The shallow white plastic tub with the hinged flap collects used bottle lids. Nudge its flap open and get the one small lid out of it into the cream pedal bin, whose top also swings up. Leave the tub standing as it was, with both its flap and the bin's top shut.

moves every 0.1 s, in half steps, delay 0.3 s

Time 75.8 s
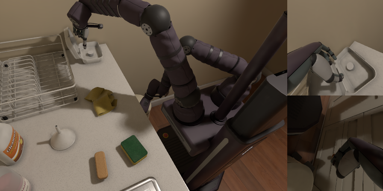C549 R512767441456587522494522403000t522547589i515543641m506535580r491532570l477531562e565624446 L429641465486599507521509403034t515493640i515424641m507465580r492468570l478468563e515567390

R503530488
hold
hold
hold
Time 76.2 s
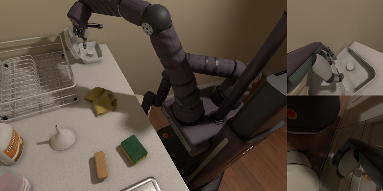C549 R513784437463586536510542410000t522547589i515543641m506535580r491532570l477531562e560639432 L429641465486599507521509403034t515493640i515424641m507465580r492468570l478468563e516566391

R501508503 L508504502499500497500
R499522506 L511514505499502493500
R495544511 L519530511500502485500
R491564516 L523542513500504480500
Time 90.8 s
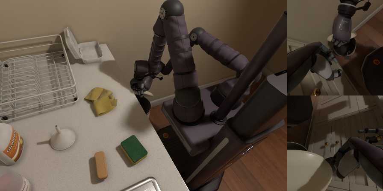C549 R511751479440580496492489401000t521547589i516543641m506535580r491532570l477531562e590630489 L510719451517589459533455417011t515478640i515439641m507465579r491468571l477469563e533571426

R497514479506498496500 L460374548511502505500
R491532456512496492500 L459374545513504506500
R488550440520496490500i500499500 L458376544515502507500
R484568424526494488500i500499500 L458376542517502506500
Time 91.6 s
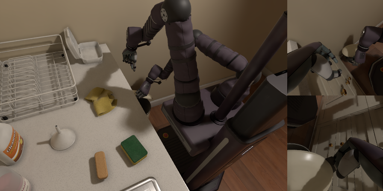C549 R509761468445584504495502400000t521547589i516542641m506535580r491532570l477531562e582634481 L495676468512594469533467412011t515478640i515439641m507465579r491468571l477469563e531560395

R489600447527492484500 L437382526521500507500
R491602456527494484500i500499500 L425386514521500507500
R493600464526494486500 L414394504521500507500
R495590473523494489500 L405404491520500509500
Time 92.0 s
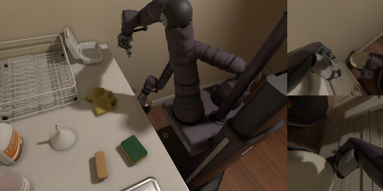C549 R507778458453587517500519402000t521547589i516543641m506535580r491532570l477531562e573644470 L486655476507598481533479408011t515478640i515439641m507465579r491468571l477469563e530559387

R498578481519496491500 L398412482520500509500
R499564488514496493500 L391422474521498507500
R500556491511498494500i500499499 L389428469521498507500
R499552493511498496500 L386434465521496507500
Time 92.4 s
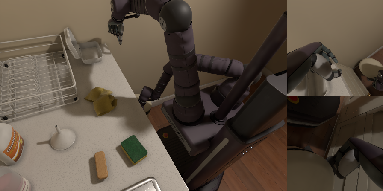C549 R506795452460587528506533406000t521547589i516543641m506535580r491532570l477531562e567658455 L471638477502600493534492406011t515478640i515439641m507465579r491468571l477469563e529559383

R501548487511498496500 L387434463520496509500
R512534470508498497500 L391438463518496508500
R522516448 L403444466516498508500
R525504446i500501500e500490513 L426456475513498506500
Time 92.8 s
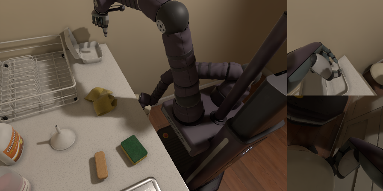C549 R505805451462587533509539408000t521547589i516542640m506535580r491532570l477531562e567665448 L453627473499600504535504406011t515478640i515439641m507465579r491468571l477469563e527560384

R521496455e502488521 L450470484509500504500
R514496474e502494514 L476482491
Re501496507
hold
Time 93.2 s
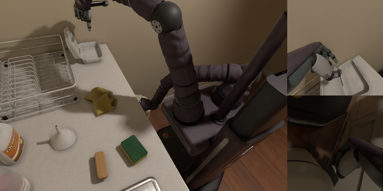C549 R508809444463586536510542410000t521547589i516542640m506535580r491532570l477531562e567668446 L434617467494599514536515408011t515478640i515439641m507465579r491468571l477469563e522563388

hold
hold
hold
hold
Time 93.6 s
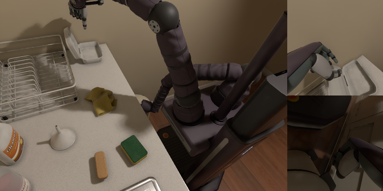C549 R510809441463586536510542410000t521547589i516542640m506535580r491532570l477531562e567667448 L432615467493599516536517408011t515478640i515439641m507465579r491468571l477469563e521563389

L505498498
L507498499
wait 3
R503484499
R506468496497502501500e507474543
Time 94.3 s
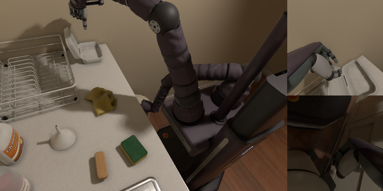C549 R509809441463586536510542410000t521547589i516542640m506535580r491532570l477531562e567667448 L432615467493599516536517408011t515478640i515439641m507465579r491468571l477469563e521563388

R512436492496504500500e530462602
R518408491493506501500e553456639
R518378491489508504500e568446648
R517362497485512509500e571438632
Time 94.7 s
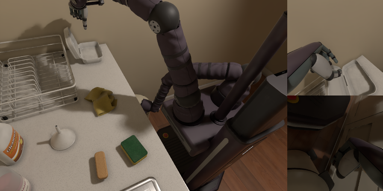C549 R510805441463586535509541409000t521547589i516542640m506535580r491532570l477531562e569664455 L432615467493599516536517408011t515478640i515439641m507465579r491468571l477469563e521563388

R514358509477520511500e579440620
R510360522472526513500
R502364538464532516500
R496368551457536517500
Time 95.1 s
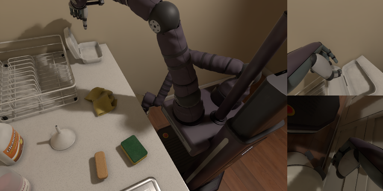C549 R512783440462587531501534406000t521547589i516542640m506535580r491532570l477531562e582655480 L432615467493599516536517408011t515478640i515439641m507465579r491468571l477469563e521563388

R492370560453538520500
R491372562451538521500
R490372559452538522500
R487372556453538520500
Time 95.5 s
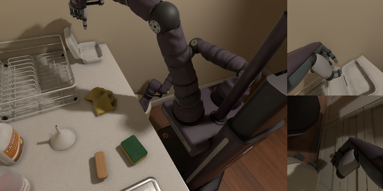C549 R512760447458589518479510403000t521547589i516542640m506535580r491532570l477531562e601648497 L432615467493599516536517408011t515478640i515439641m507465579r491468571l477469563e521563388

R483370552454538518500
R478370547456536519500
R476370542459534518500
R473370538460534519500
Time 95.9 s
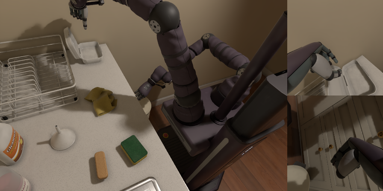C549 R509737457450587505458481411000t521547589i516542640m506535580r491532570l477531562e620646507 L432615467493599516536517408011t515478640i515439641m507465579r491468571l477469563e521563388

R471368533461532517500
R470368532461532517500e561582497
R469368530464530516500e543592487
R467370529466530517500e528604478
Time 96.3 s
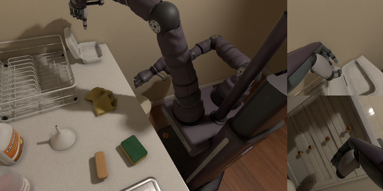C549 R504715464441581495445456429000t521547589i516542640m506535580r491532570l477531562e634653510 L432615467493599516536517408011t515478640i515439641m507465579r491468571l477469563e521563388

R466368526466528517500e506608468
R465368523468528516500e487604461 L501496498
R465368523468528516500e469594457 L494496495
R463370523468528516500e457574460 L481498489
